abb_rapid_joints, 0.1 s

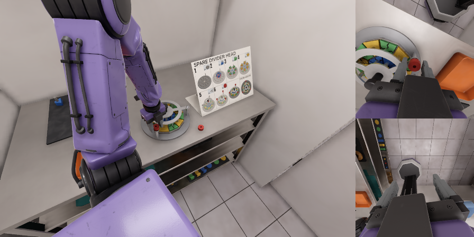R joints 151 45 66 107 -2 -123 99, 388 -170 385, 0 0 -100, 0 -100 0, 94. L joints 165 14 -44 133 10 -30 -128, 284 463 94, 0 0 -100, -100 -3 0, 40. Torso joints 734. Base. Head 52 48. Camera 98 62 628, 41 53 -74, 79 -62 0
T_ROB_R: MoveAbsJ [150.7,45.0,65.6,107.1,-2.5,-123.1,99.2], vmax, fine, tool0;
T_ROB_R: g_MoveTo 94.0;
T_ROB_L: MoveAbsJ [164.7,14.2,-43.7,133.0,9.7,-30.5,-128.0], vmax, fine, tool0;
T_ROB_L: g_MoveTo 39.7;
Set_torso [733.9];
Set_base [0.0,0.0,0.0];
Set_head [51.9,48.0];

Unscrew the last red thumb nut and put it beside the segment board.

T_ROB_R: MoveAbsJ [150.7,45.1,65.6,107.2,-2.5,-123.2,99.2], vmax, fine, tool0;
T_ROB_L: MoveAbsJ [166.2,15.8,-43.4,133.0,4.7,-30.6,-136.5], vmax, fine, tool0;
